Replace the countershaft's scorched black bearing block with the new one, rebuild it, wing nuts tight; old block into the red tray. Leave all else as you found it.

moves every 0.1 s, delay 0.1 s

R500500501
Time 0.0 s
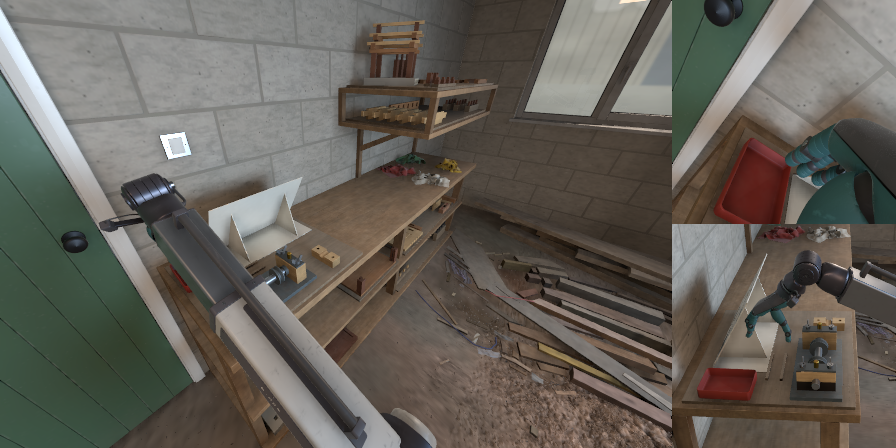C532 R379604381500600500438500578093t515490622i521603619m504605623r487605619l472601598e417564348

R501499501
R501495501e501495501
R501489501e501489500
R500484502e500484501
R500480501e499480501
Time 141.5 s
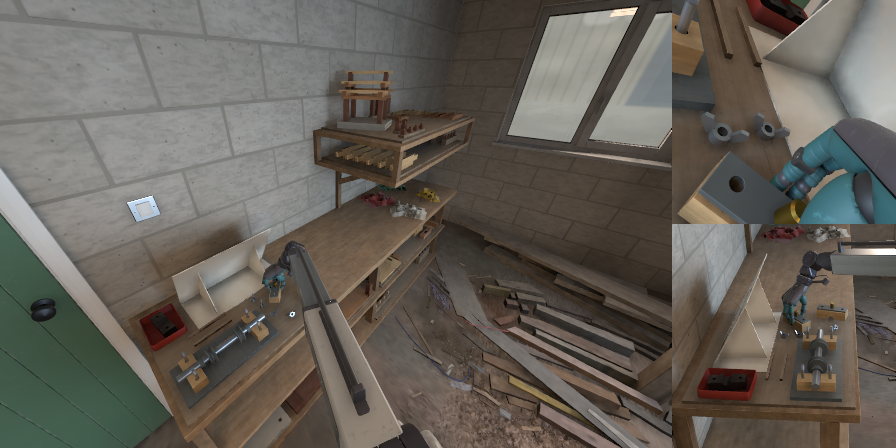C532 R425711444500600500400500494038t515516622i524569623m507570623r492530573l483531564e460656427

R499489497
R496478493499498500500t502524494m499488496r500499496l501500497
R491470482499495500500t502525494r500499496
R485466470500492500500
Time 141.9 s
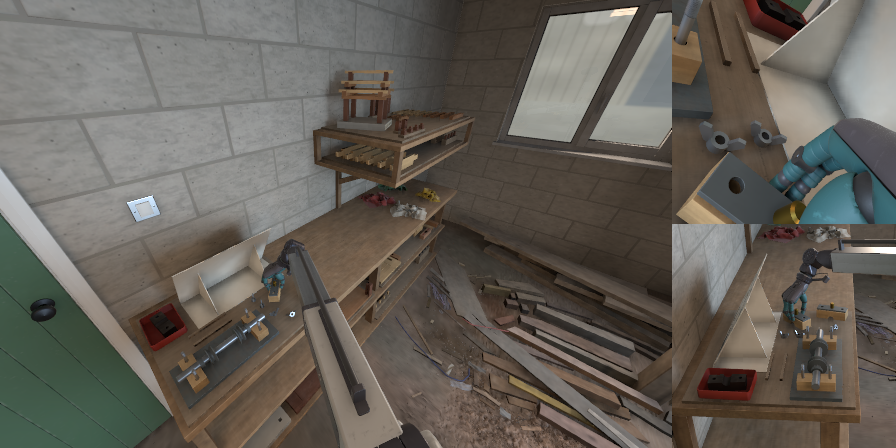C532 R424707443500600500400500493038t515515622i524569623m507569623r492529569l484530560e459652426

R481465462500489500500r499500497l500501499
R479465459500488500500
R479467459500489500500
R478469457499489500500r500500497l500501499
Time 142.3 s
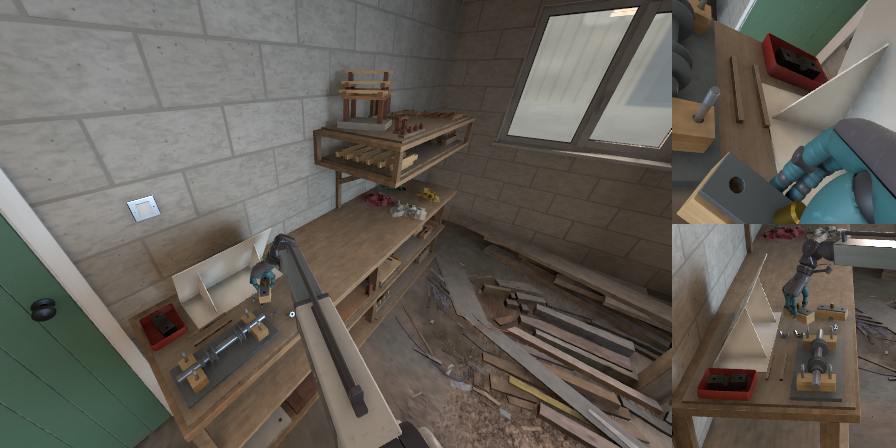C532 R417693429500600500402500479038t515515622i524569623m506569623r492528566l483530558e453640416

R477477455499488500500
R475485452499488500500
R474493451499488500500
R474497450499488500500
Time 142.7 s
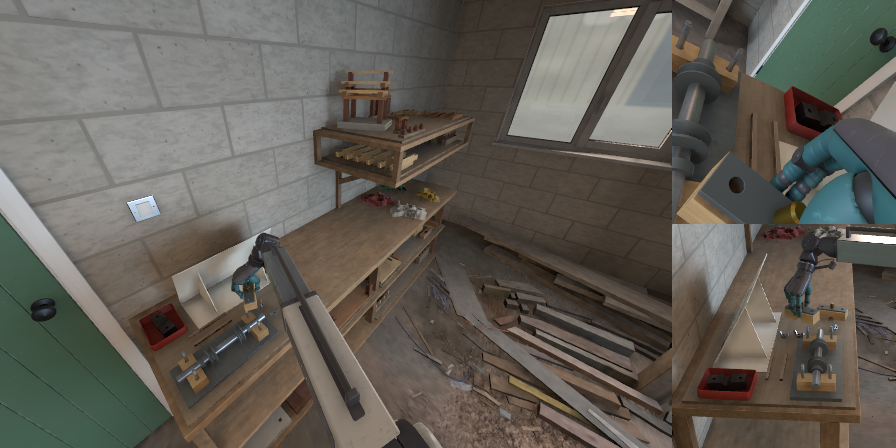C532 R407684410500600500407500463038t515515622i524569623m506569623r492528564l483531556e443632402

R473499449499488500500
R474499450499489500500
R474499450500489500500
R474499450500488501500
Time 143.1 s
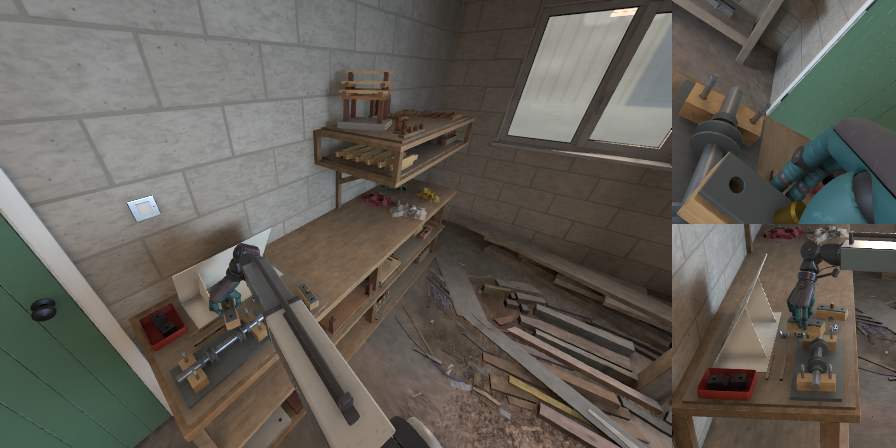C532 R396683389501600500415501448038t515515622i524569623m506569623r492528564l483531556e432631387

R474499450499488501500
R474499450499489500500
R475499451499489500500
R477499454499490500500
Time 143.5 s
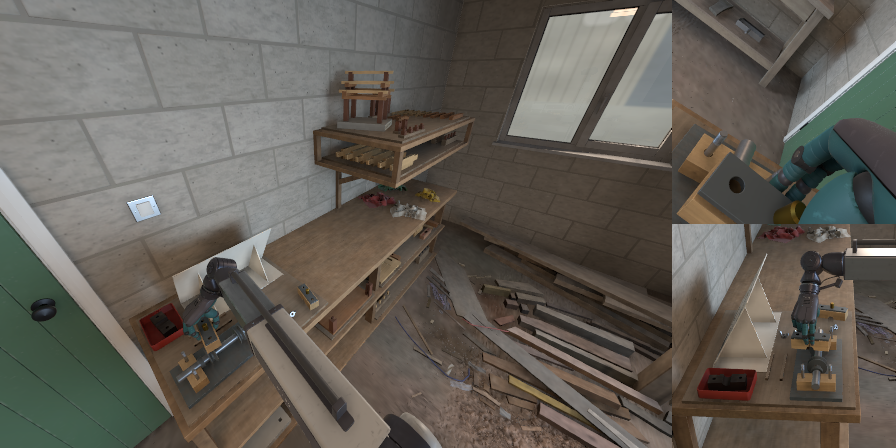C532 R385683368501600500425501434038t515515622i524569623m506569623r492528564l483531556e420631371

R482501464499492500500
R487502475499494501500
R494501489
R498500497
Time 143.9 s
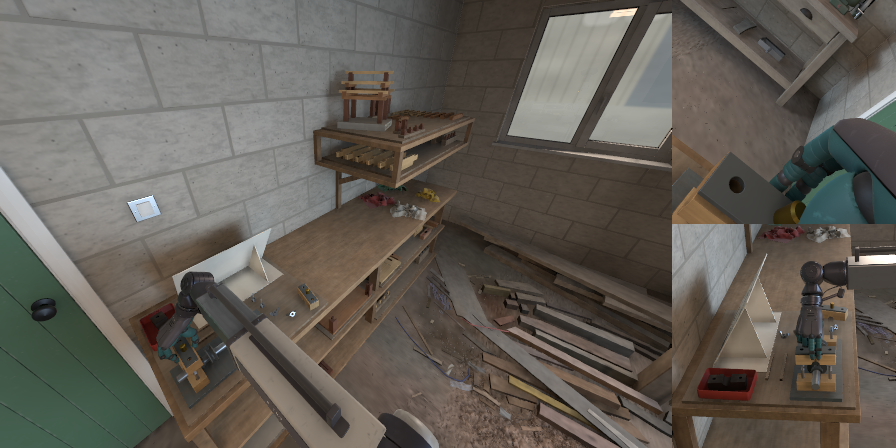C532 R377684352501600500433500426038t515515622i524569623m506569623r492528564l483531556e412632359

R501499501500500500500
hold
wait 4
R501498502
hold
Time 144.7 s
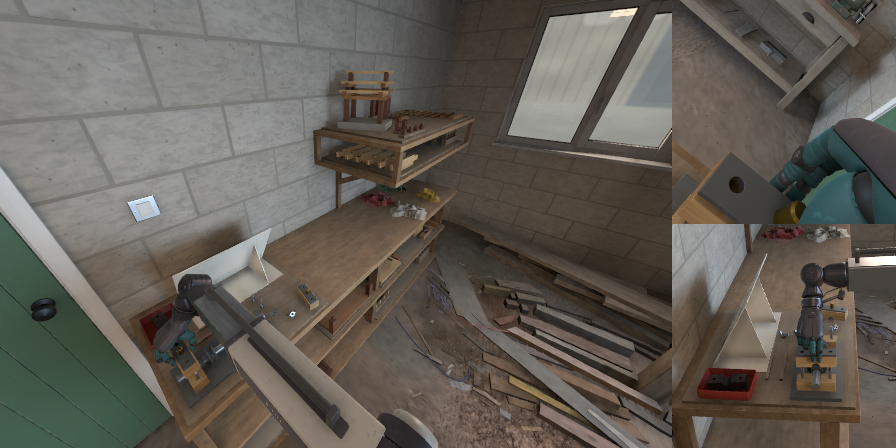C532 R377684351500600500434500425038t515515622i524569623m506569623r492528564l483531556e411632359

hold
hold
R502501501501500501500
R502503501502500501500
R502504501
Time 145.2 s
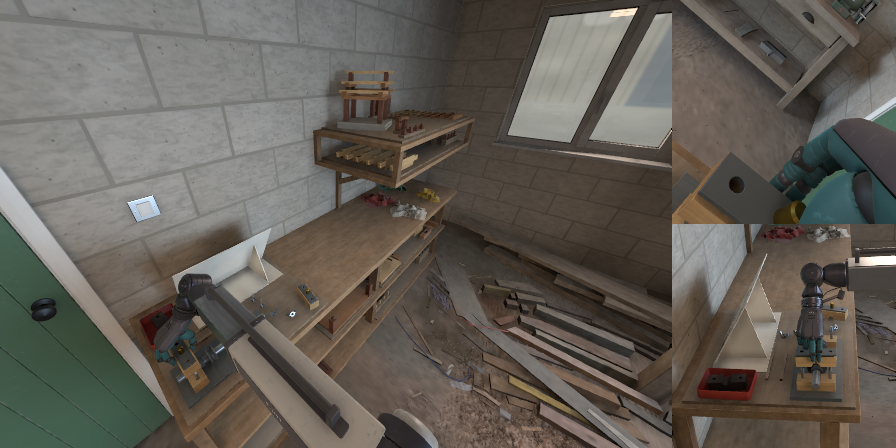C532 R377684351500600500434500425038t515515622i524569623m506569623r492528564l483531556e412632359

R500504501
R500504501
R501505501
R501506501
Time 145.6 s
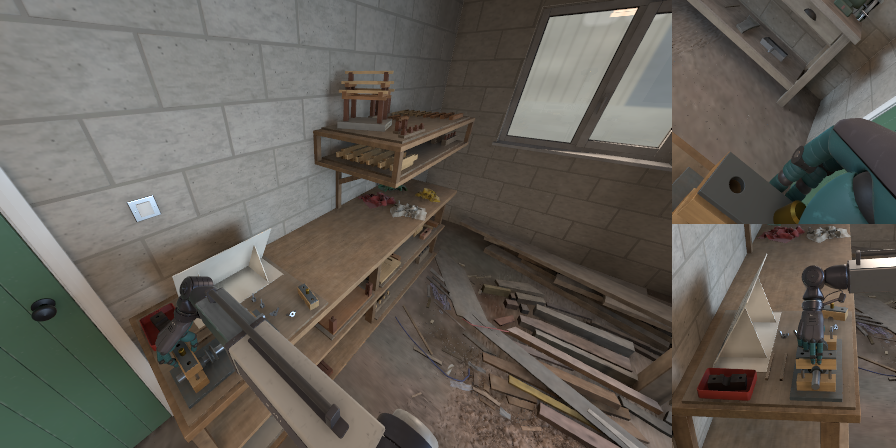C532 R377687351499600501434501425038t515515622i524569623m506569623r492528564l483531556e412634358

R501505501
R500503501
hold
hold
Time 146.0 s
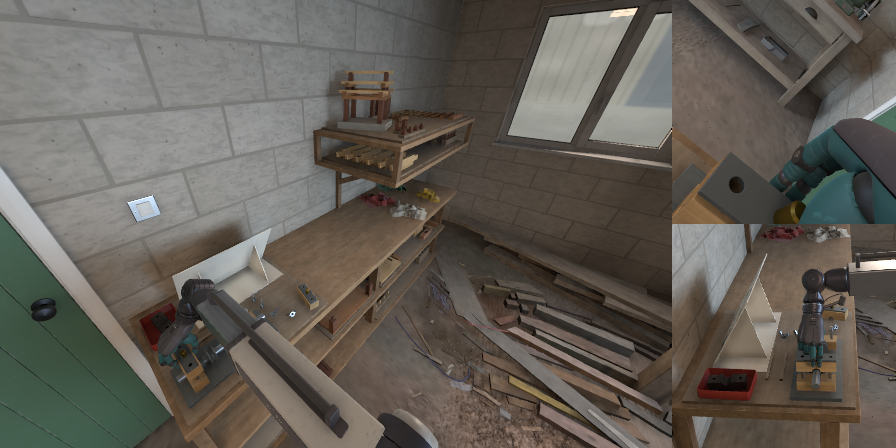C532 R377689351499600501434501425038t515515622i524569623m506569623r492528564l483531556e412636358

R501498500
hold
hold
hold
R500508501500500501500
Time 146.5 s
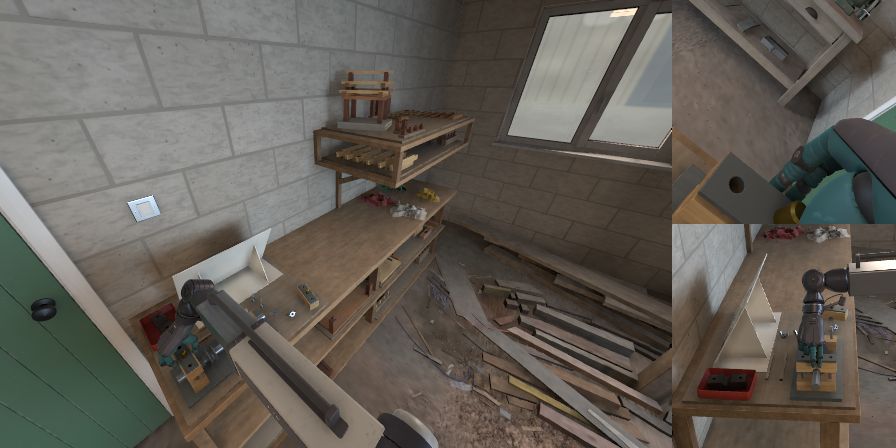C532 R377689351499600502434501425038t515515622i524569623m506569623r492528564l483531556e412636358

R500517501
R500521501
R500518500
R500510500
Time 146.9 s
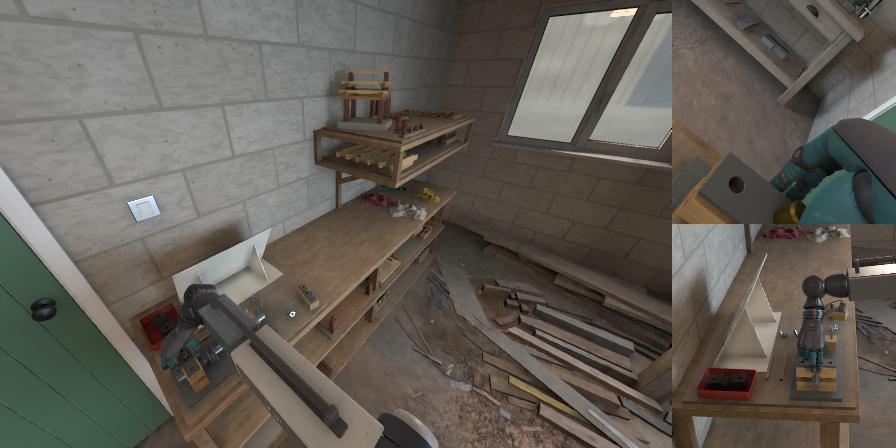C532 R377695351499600501434500425038t515515622i524569623m506569623r492528564l483531556e412642358

hold
hold
hold
R501501500t501513498i499494499m500494498
Rt500501500i500501500m500501500r500500501
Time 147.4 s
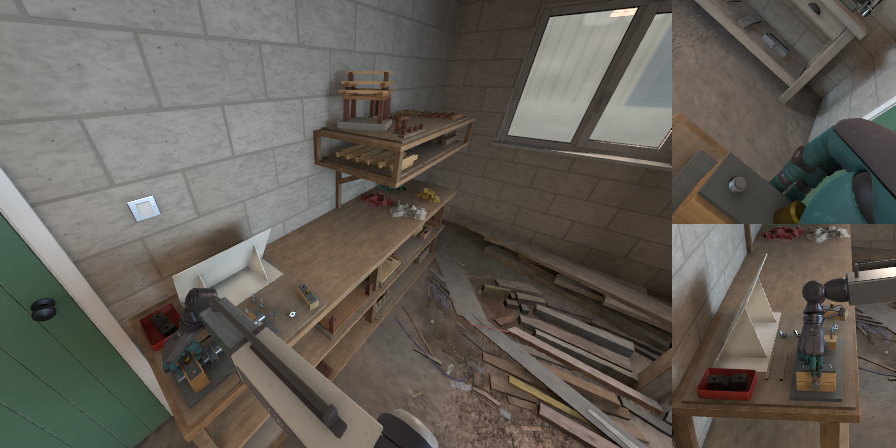C532 R377698351499600502434500425038t515515622i524569623m506569623r492528564l483531556e412644358

R500500501t500499500r500500501
R500500501i500501500m500501500r500500499
Rt500499500m500501500r500500499
R501499501i500501500m500501500
R501490501t500496500i500505500m500505500r500500501
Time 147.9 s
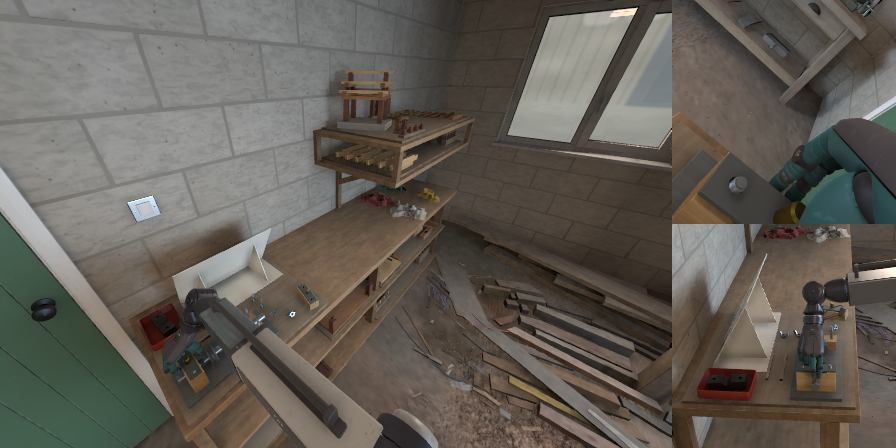C532 R377699351499600502434500425043t515513622i524571623m506571623r492528564l483531556e412644358

R500479501t500493499i500511500m500511500r499501505l499501504
R500472501t500493499i500513500m500513500r500501506l500500506
R502470502t500492500i500513500m500513500r499503507l500500510
R510476509500501500500t500495500i500510499m500510499r500502507l500500506
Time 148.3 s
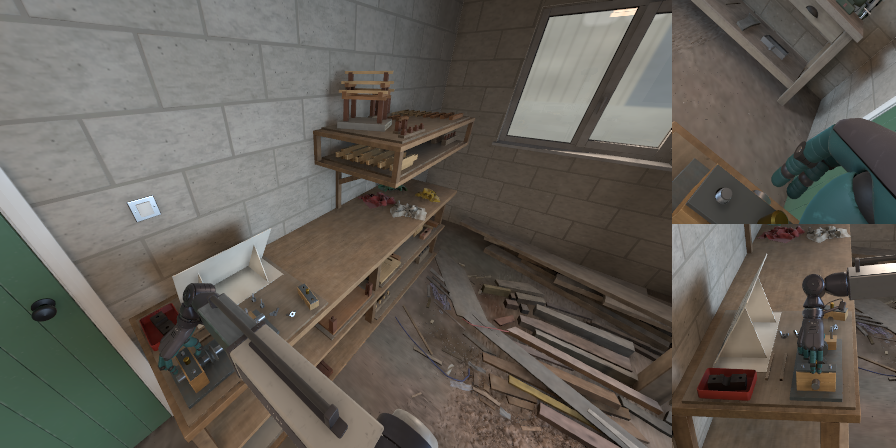C532 R377691351498600502434500425059t515507622i524581623m506581623r492529568l482532560e412638358

R518482518t500498500r499502507l500500506
R528493528499502500500t500501500m500502500l500500504
R535500535499503499500t500502500l500501502
R539504539499503499500t500502500r500500501l500501502
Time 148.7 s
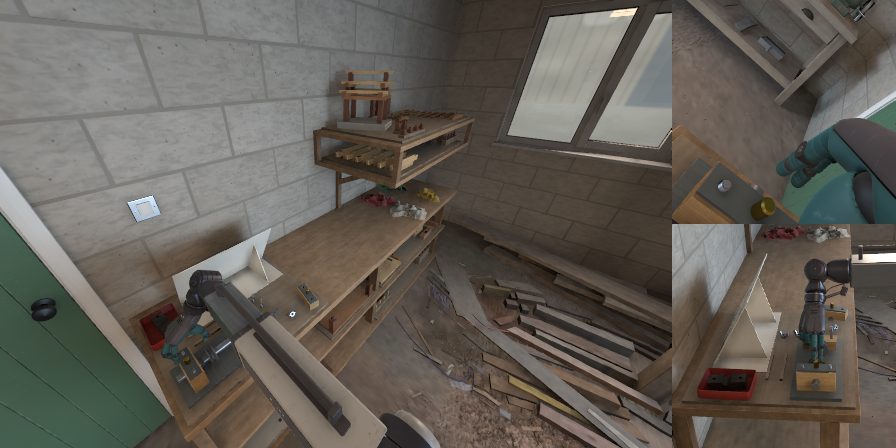C532 R383684358498600502433500426072t515503622i524590623m506591623r491531577l482531568e418632363

R539504539500503499500l500501502
R539504539500503500500
R539504538500503499500
R539505538500503499500
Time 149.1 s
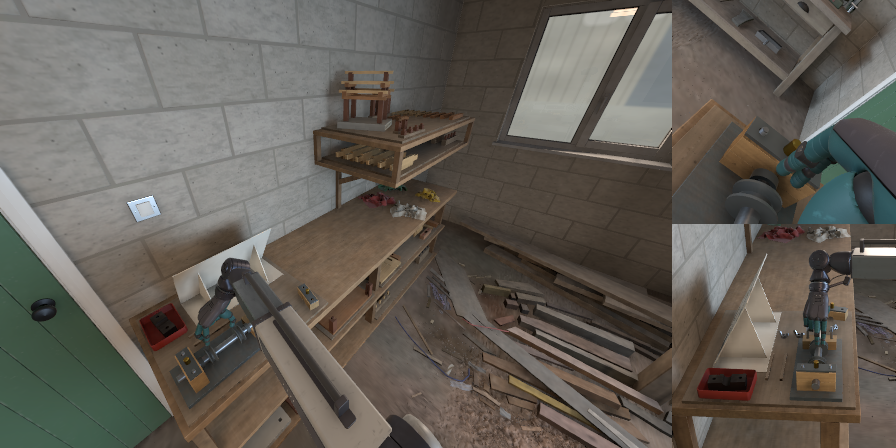C532 R400685373498600501429499429070t515505622i524590623m506590623r491531578l482532570e433633376

R539505539500503499500
R539504539500503499500
R539504538500503499500
R539505538500503499500
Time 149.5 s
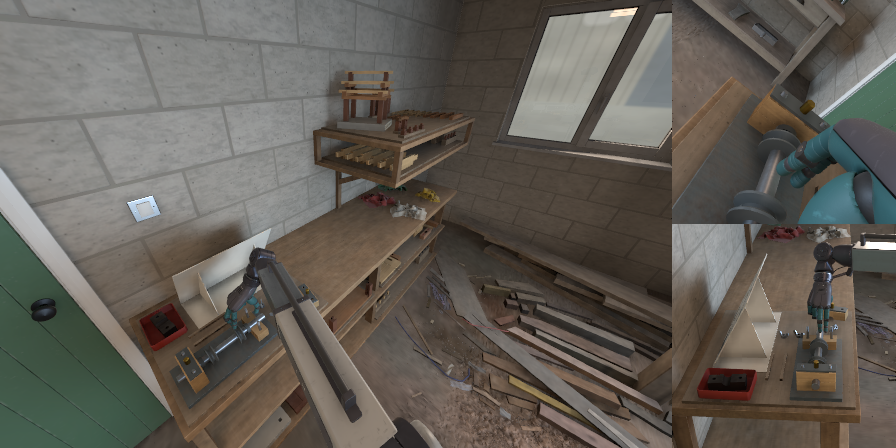C532 R416687389499600500426499433070t515505622i524590623m506590623r491531578l482532570e446635389

R539506538500503499500
R538507538500503499500
R537508537500503499500
R537509537501504499500
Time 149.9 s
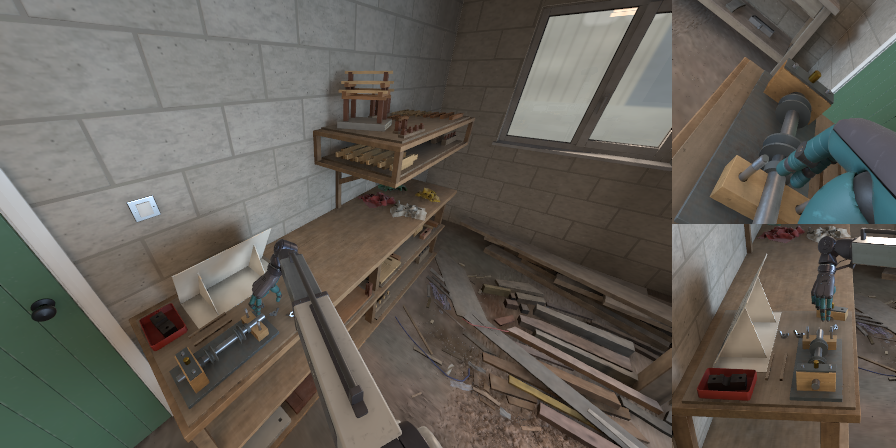C532 R432690404499600500423499436070t515505622i524590623m506590623r491531578l482532570e460637402

R538510538501504499500
R539509538500503499500
R539509538500503499500
R536509536500503500500
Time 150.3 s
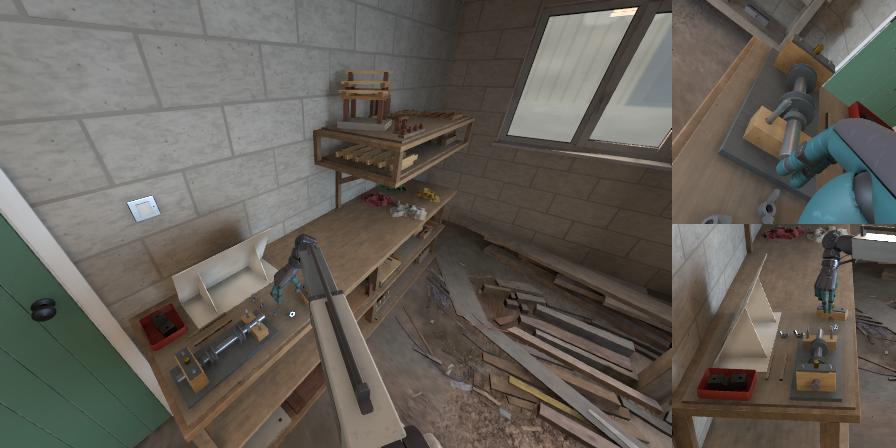C532 R448693420500600500420500440070t515505622i524590623m506590623r491531578l482532570e474640416

R534510534500503500500
R525512525
R515514515501501499500
R506509506
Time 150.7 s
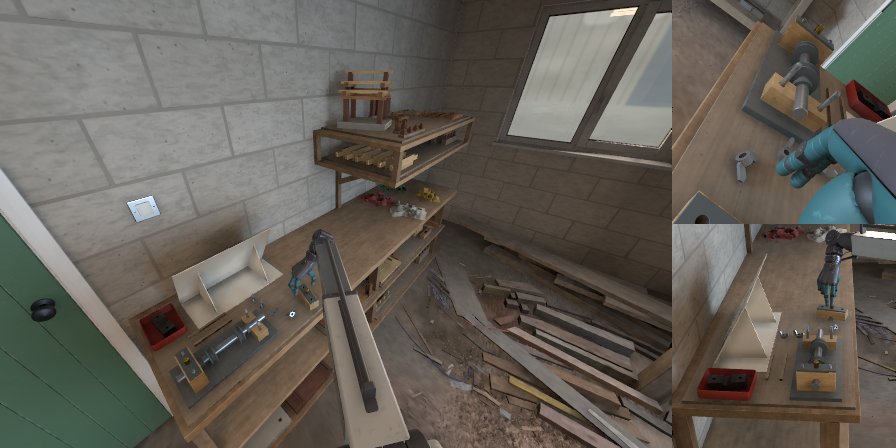C532 R461698433499600499418499443070t515505622i524590623m506590623r491531578l482532570e486644428

R502503502
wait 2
R499500500
hold
R498500500
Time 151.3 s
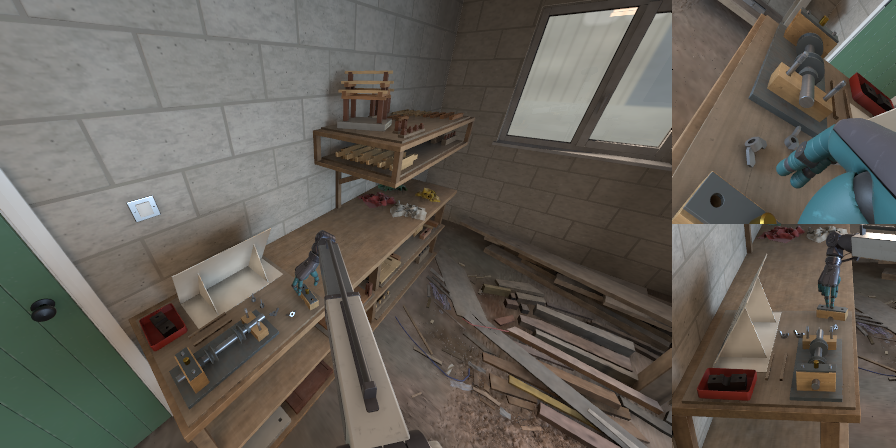C532 R463700434500600500418500443070t515505622i524590623m506590623r491531578l482532570e488646429

R498501499
hold
R499500500
hold
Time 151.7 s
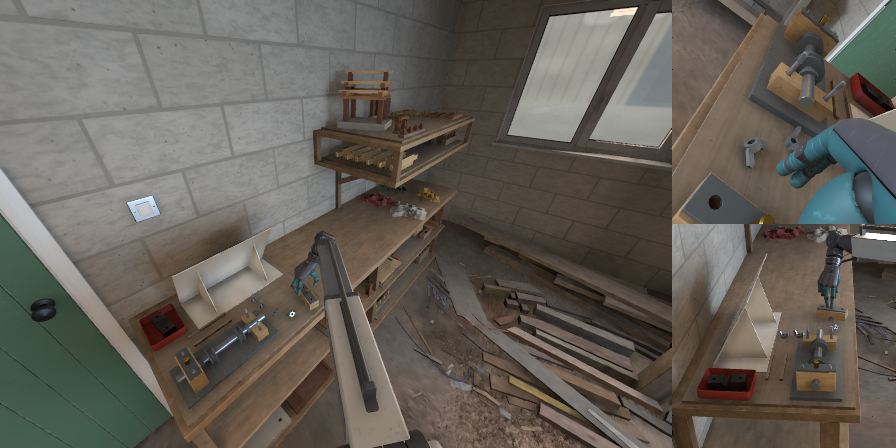C532 R463700434500600500418500443070t515505622i524590623m506590623r491531578l482532570e487646429

hold
R500511500t500503500i499497500m500497500
R500522501499500500500t500506500i499494500m500494500
R499527501t500509500i500491500m500491500
R499523501t500510500i500490500m500489500
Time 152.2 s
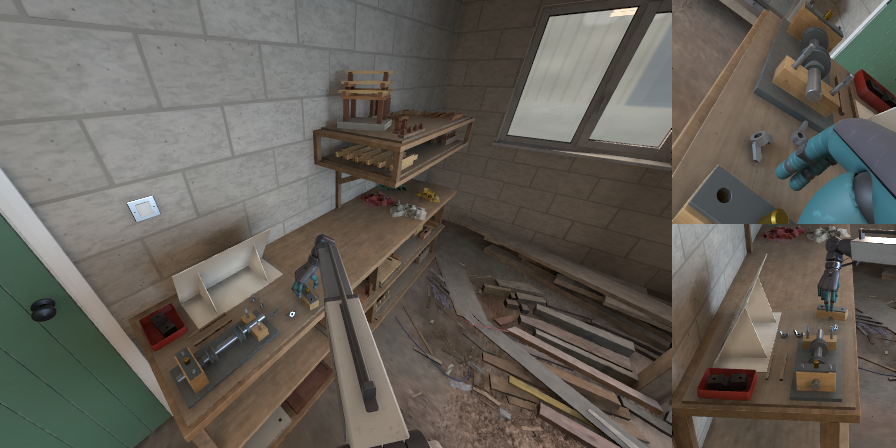C532 R463706434500600499418500443062t515509622i523586623m506586623r491531578l482532570e487650429

R499514500t500508500i500489500m500489500
Rt500506500i500489500m500489500
R500500500t500493500i500489500m500494500
Ri500496500m500494500
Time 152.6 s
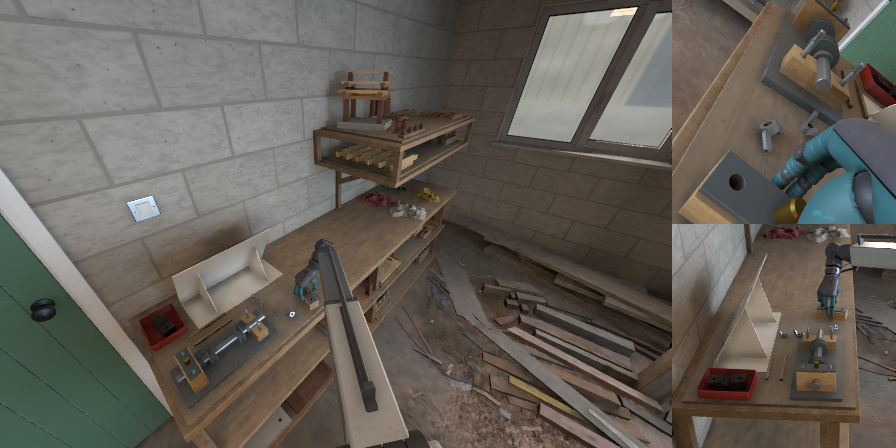C532 R463711434500600499418500443042t515516622i524573623m506573623r491531578l482532570e487656430

Rt500501499i500499500m500497499
Rt500514498i499496499m500494498r500499497l501500498
Rt501523496i499492498m499490496r500499496l502499496
Rt501522495i499490498m499489496r500499496
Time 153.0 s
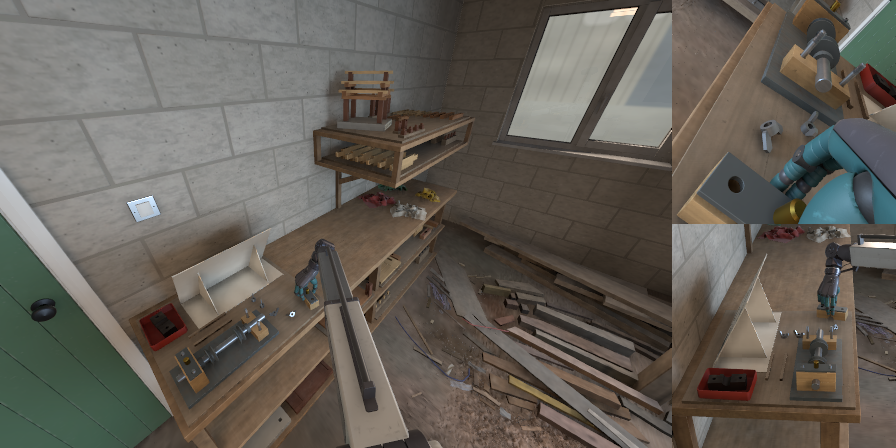C532 R463711434500600499418500443040t515515622i524570623m506570623r491531577l482532569e487656430

Rt502523495i499488498m499486496r500499496l502499496
Rr500499496l501499496
Rr500499496l501499496
R499499500r500499496l501499496
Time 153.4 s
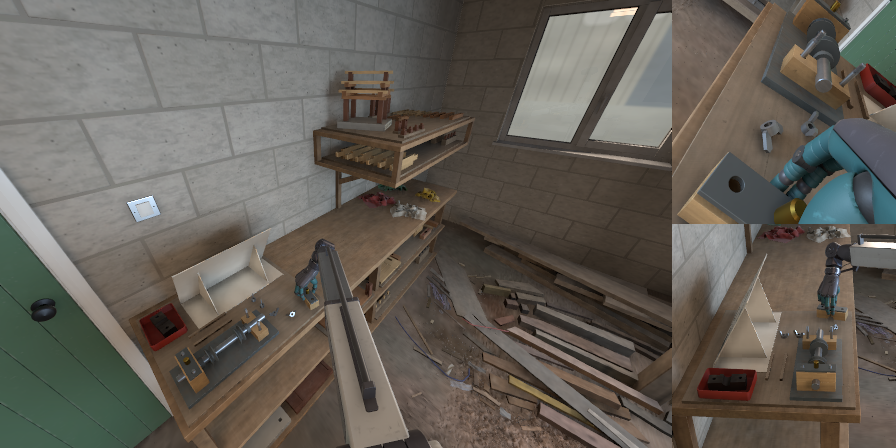C532 R463711434500600499418500443038t515516622i524570623m506570623r491530573l483531563e487656430

R497491499m500487495r500499496l501500497
R493482495r500499496
R484477487500498500500t501523494r500499496l500501498
R475476479500496500500
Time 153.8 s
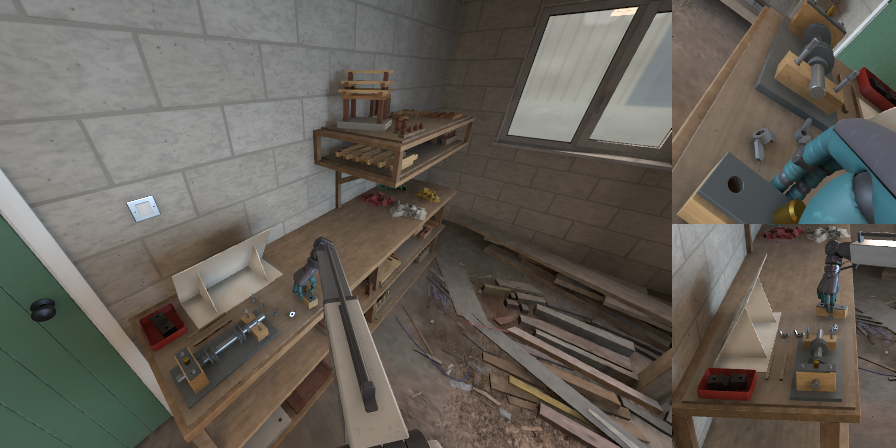C532 R461707433500600499418500443038t516516622i524569623m506569623r492529569l484530559e486653428

R468477474500495500500r500500496l500501498
R465478471500495501500
R463479470499495501500
R463479470499494500500r500500497
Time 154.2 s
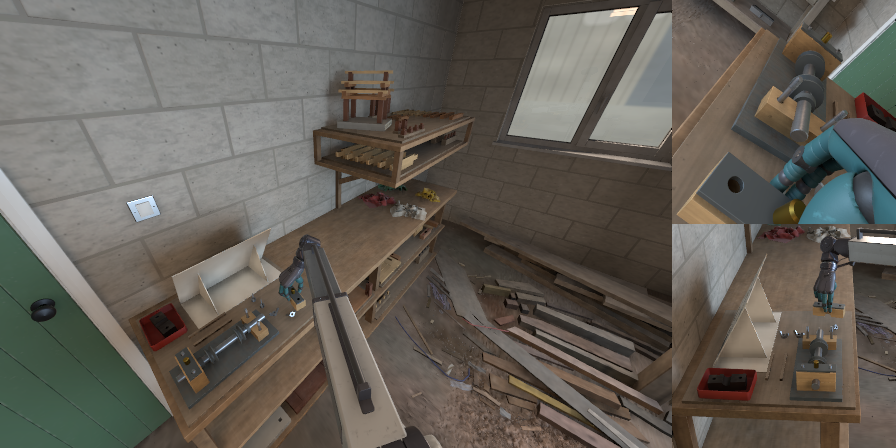C532 R448698422500600500422500437038t515516622i524569623m506569623r492528566l483531556e475645420

R464479470500494500500
R463479470500495500500
R463479470500495501500
R464480471499495501500
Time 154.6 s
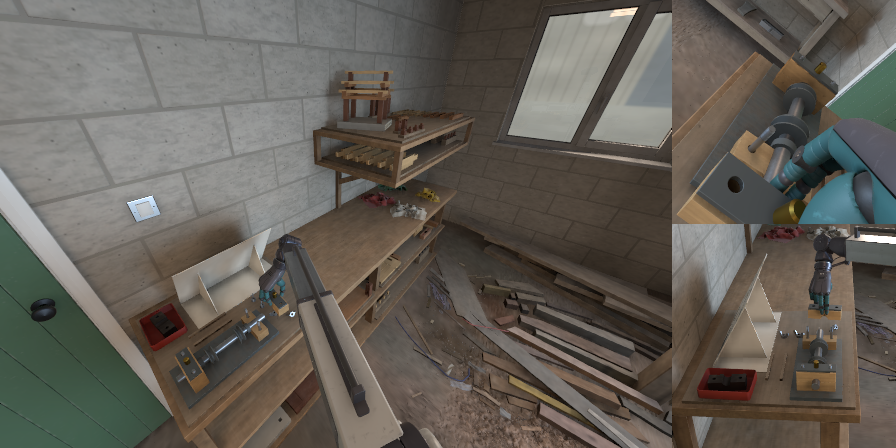C532 R432689409500600500427500431038t515516622i524569623m506569623r492528565l483531556e460637409

R465483471499495500500
R466487472500495500500
R473495478500496501500
R482501485499497501500
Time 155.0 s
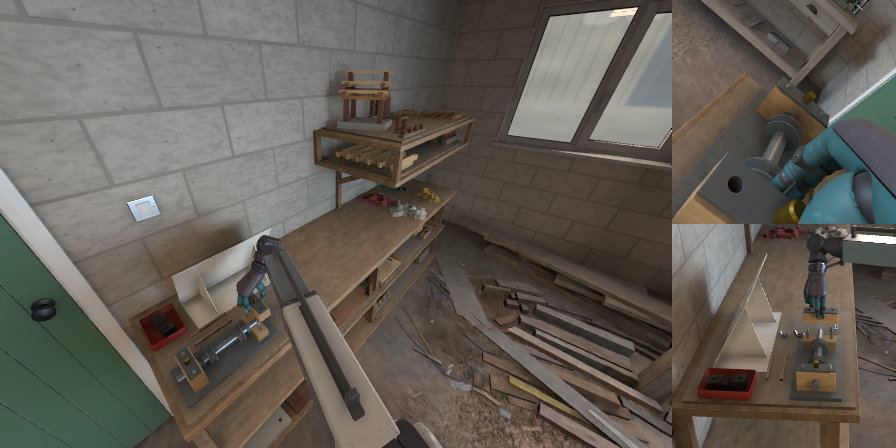C532 R418683397500600500433500426038t515516622i524569623m506569623r492528565l483531556e447632400

R491502493
hold
hold
hold
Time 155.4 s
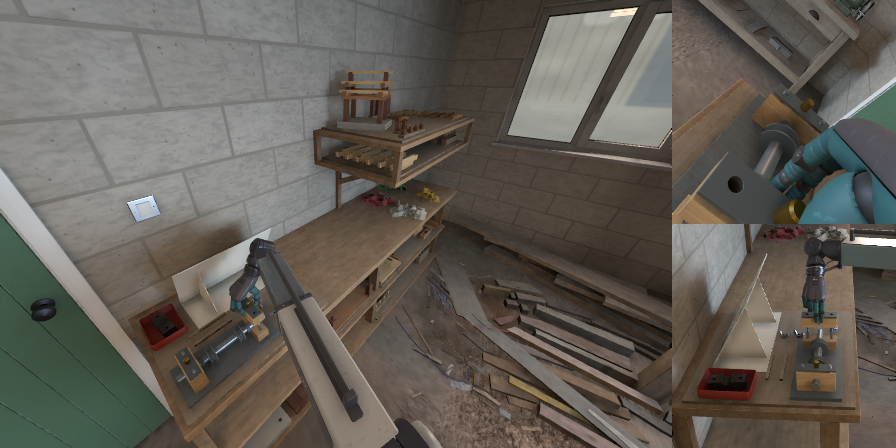C532 R414684394500600499434499425038t515516622i524569623m506569623r492528565l483531556e442632397

hold
hold
R501499501
R502499501
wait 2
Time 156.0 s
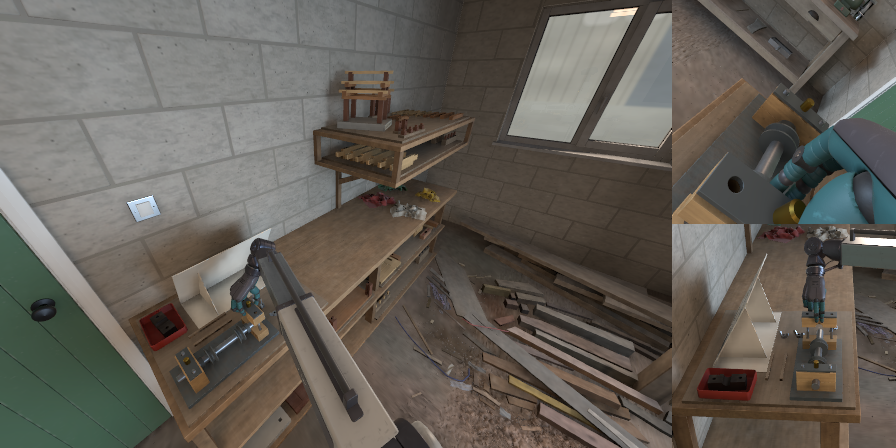C532 R415684395500600499434499425038t515516622i524569623m506569623r492528565l483531556e443633397

hold
R500500500501501499500
R499502500
R500503501
R500504501
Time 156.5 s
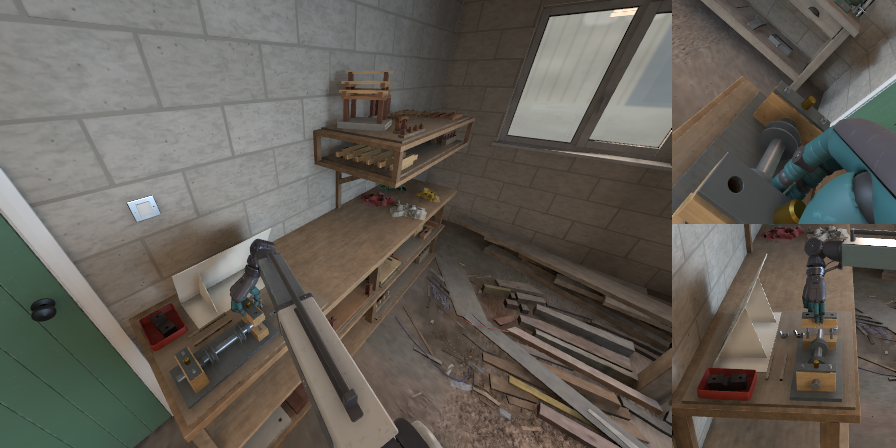C532 R415685394500600500433500426038t515516622i524569623m506569623r492528565l483531556e442633396

R500505501
R500506500
R501506500
R501505500
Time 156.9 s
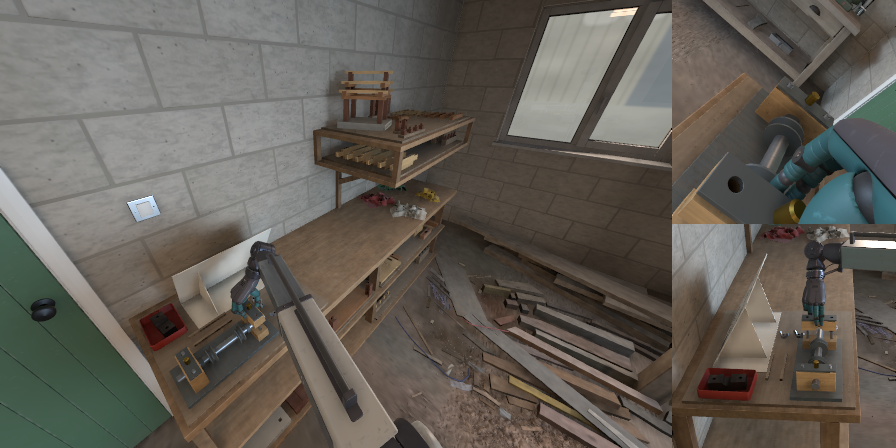C532 R415688395500600500433500426038t515516622i524569623m506569623r492528565l483531556e442635397

R500503501
hold
hold
hold
R501508501
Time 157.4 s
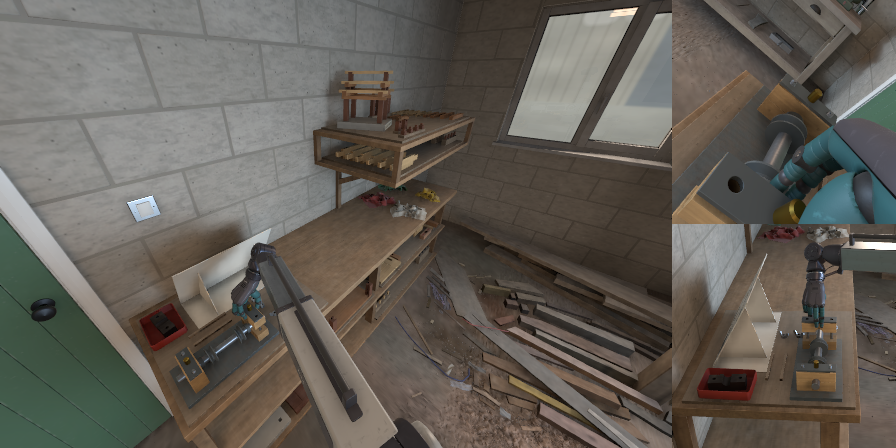C532 R415689395500600500433500426038t515516622i524569623m506569623r492528565l483531556e442637397

R501517501
R501521501
R501518501
R501510501
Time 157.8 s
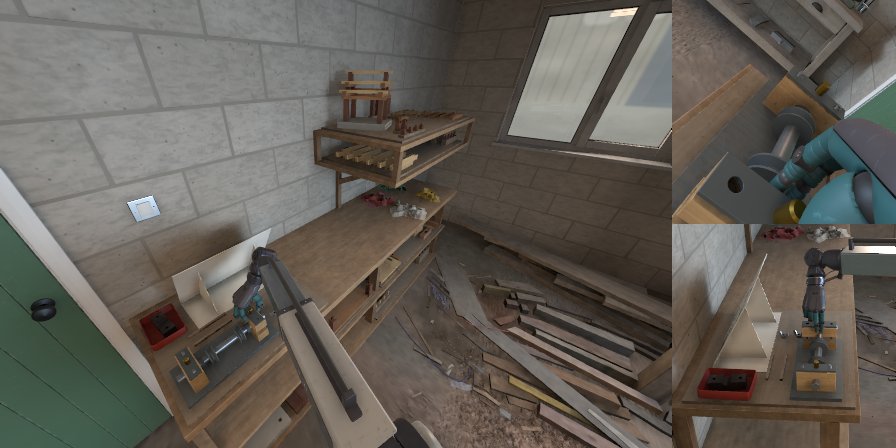C532 R415695395500600500433500425038t515516622i524569623m506569623r492528565l483531556e442642397

R500502501
R500499501
hold
hold
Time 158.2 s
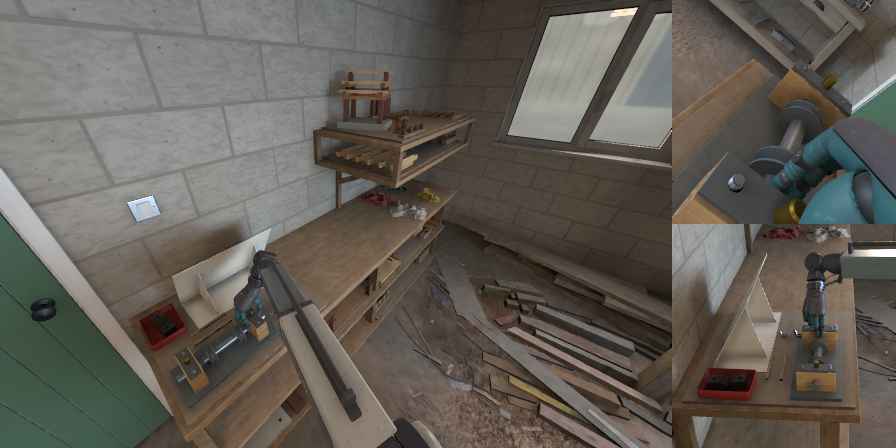C532 R415698395500600500433500426038t515516622i524570623m506570623r492528565l483531556e442644397

R501501501t500512498i499494499m500493498r500500499
R501502501t500499500i500499500m500499500r500500501l500500501
Ri500501500m500501500r499500500l500500499
Rt500499500r500500499l500500499
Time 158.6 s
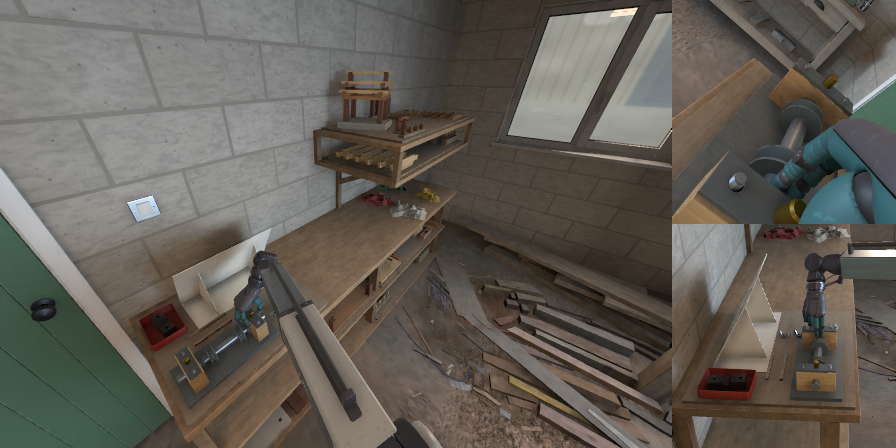C532 R415699395500600500433500426040t515515622i524571623m507571623r492528565l483531556e443645397

Ri500501500m500500499r500500499l501500500
R500499500t500499500m500501500l500500501
R500492500t500495500i500505500m500505500r500500501
R500485500t500494500i500511500m500512500r500501505l500499505
R500482501t500493500i500512500m500513500r500501505l500500510
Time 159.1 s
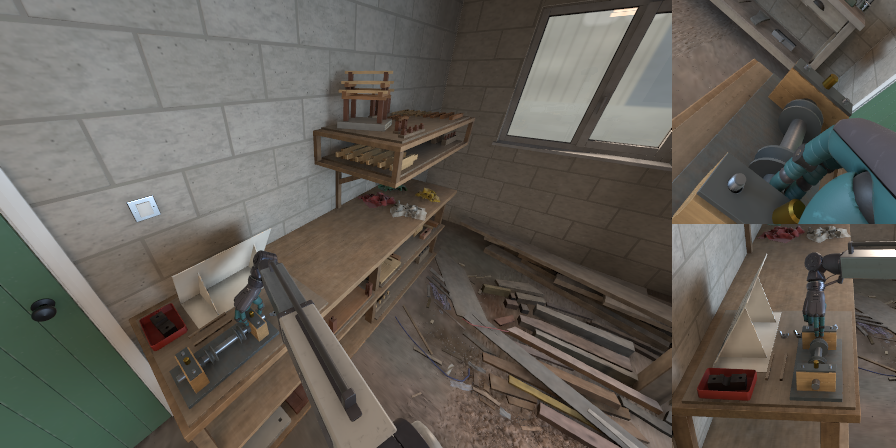C532 R415697395500600500433500426045t515513622i524573623m507574623r492528565l483531556e443644397

R500484501t500497500m500508500l500499509
R500490500r500502506l499501508
Rt500502500r499502505
Rt500503500r499502504l500502505
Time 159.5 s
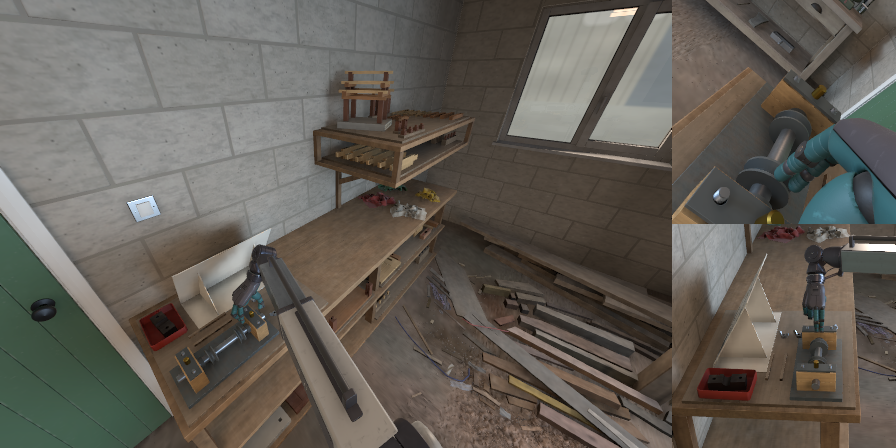C532 R415691395500600500433500426063t515507622i524585623m507585623r492530572l482530565e443638397

Rt500502500r500501503
Rm500500499r500500502
Rt500498500i499503499m499496499
Rt500492501i497509499m498480494
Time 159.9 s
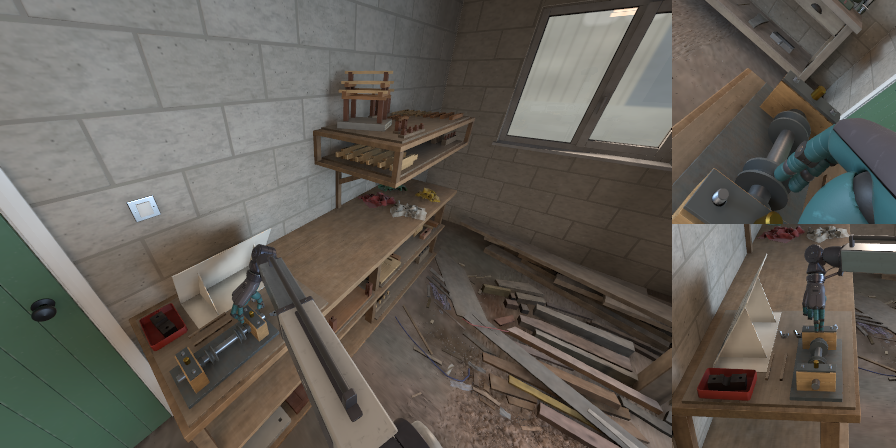C532 R415691395500600500433500426061t515509622i524585623m507585623r491531578l482532569e442638397

Rt500486501i494515497m499463481
Rt500484500i494515496m500462474l500500501
Rt500488499i498510497m498474475
Ri498507498m499486483
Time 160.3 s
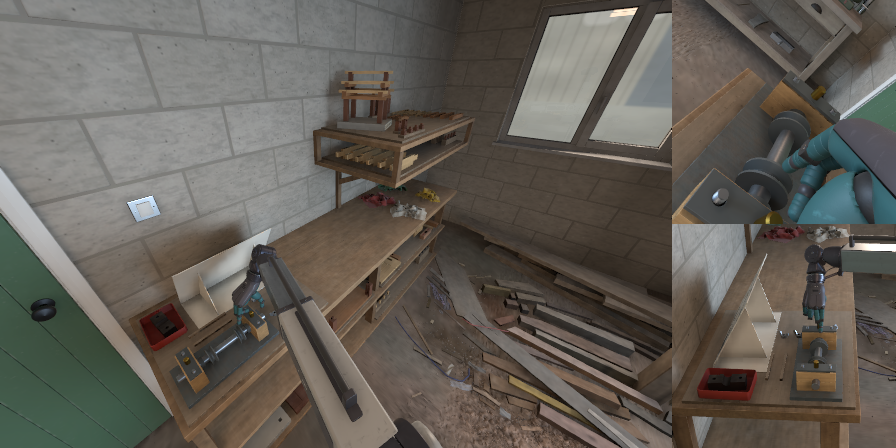C532 R415691395500600500433500426064t515494623i519599620m505547602r491531578l482532570e442638397

Ri497502499m501494492
Rm501497494
R500499502t500502500i498499500
R500494510500502500500t500505500i499496501
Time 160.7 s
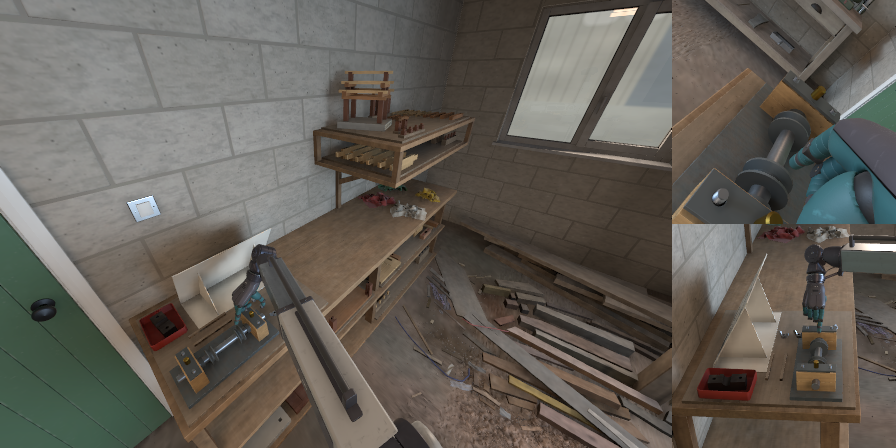C532 R415691395500600500433500426065t515490622i516603619m506537589r491531578l482532570e442638397

R500490521500506500500t500508500i499493502
R499493536500511500500t500510500i499491503
R499500547500514500500t500511500i500493502
R499513546500516500500t500511500i500493502
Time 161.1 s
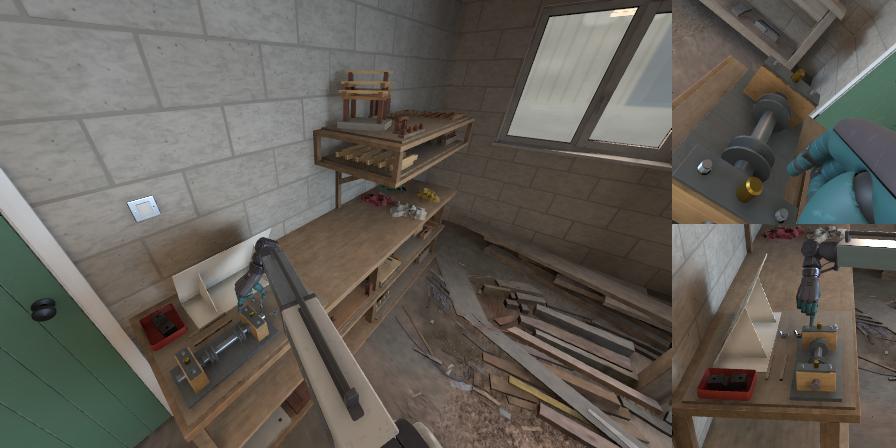C532 R415688406501600500426500433051t515500622i515595621m506537587r491531578l482532570e443636403

R499526541500518501500t500511500i500492502
R500538532500517501500t500509500i500490501
R500543525501514500500t500499500i500497500m500499499
R500538519501511500500t500505500i500491501m500499497r500499497l501500499
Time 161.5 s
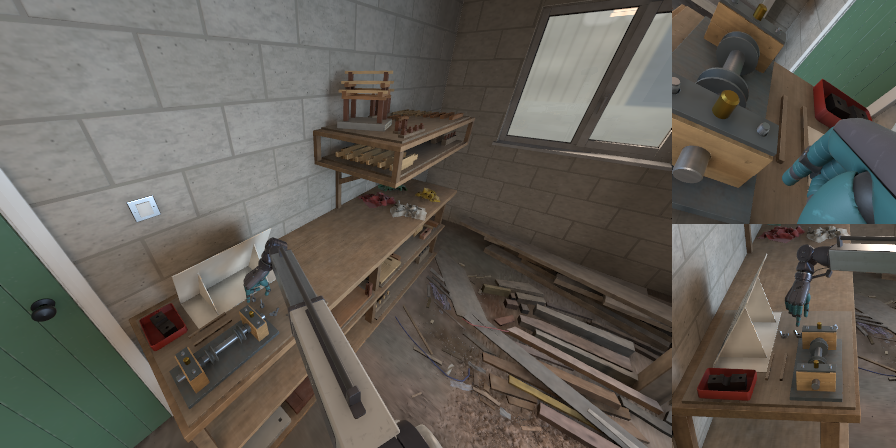C532 R414700421500600499412499452034t515512622i515585623m506537587r491531578l482532570e447644415

R500528513501509500500t500496500i500497500m500500499r500500499l500501501
R500515506t500500499m500500501
Rt500501500r500500501
Rm500500501
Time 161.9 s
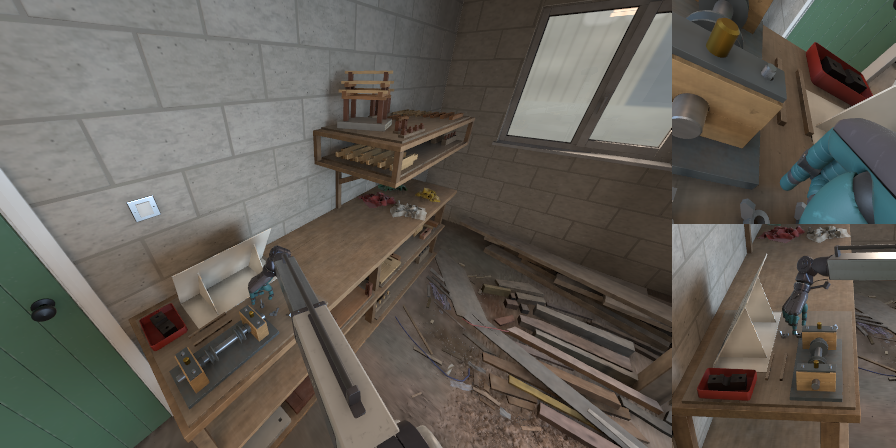C532 R414710426500600499408500462033t515510622i515581623m506536586r491531578l481532570e448655418

Rt500501500i500501500
Rt501510499i501491500m500499497r500499497l501499498
Rt500501500i500502500m500500499r500500499l501500500
R500505500t500503500i499500500m500501500
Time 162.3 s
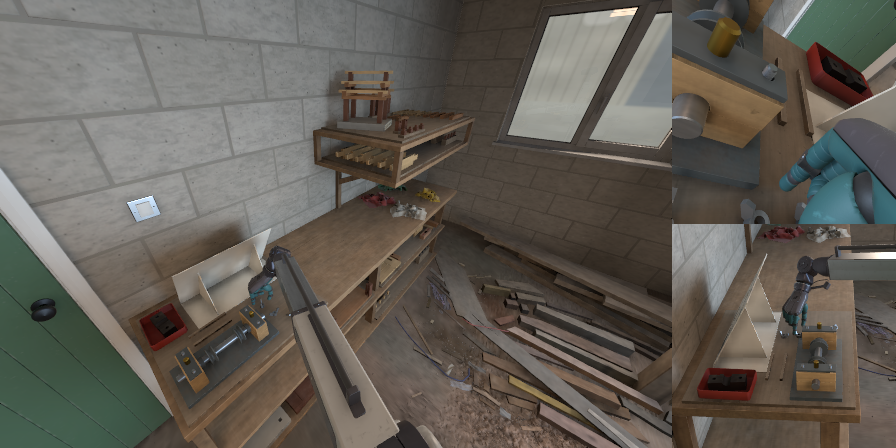C532 R414710426500600500408500461025t516517622i516577623m506536586r491531577l482532570e448655418

R499513500t499503500i499499500
R499517499t500508500i500493500m500500501
R500514499t500509500
R500508500t500508500i500496500
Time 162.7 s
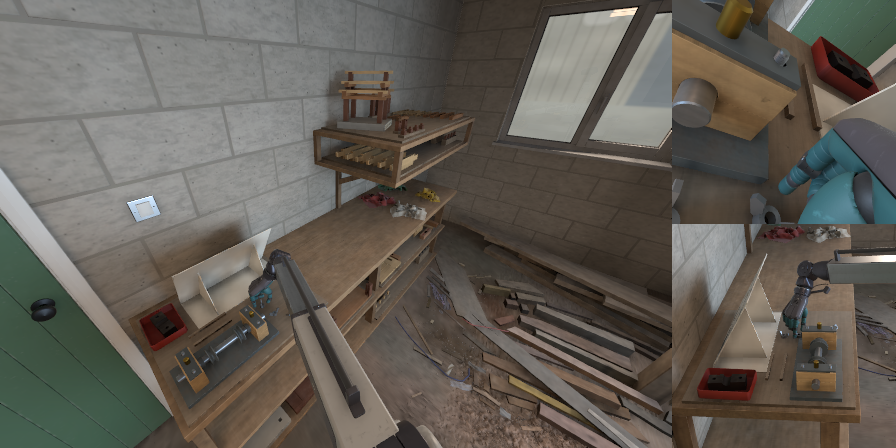C532 R414715425500600500408500461019t515521622i515575623m506536587r491531578l482532570e448658418

R500503501t500508500i500495500
Rt500509500i500492500
Rt500510500i501490499
Rt500504500
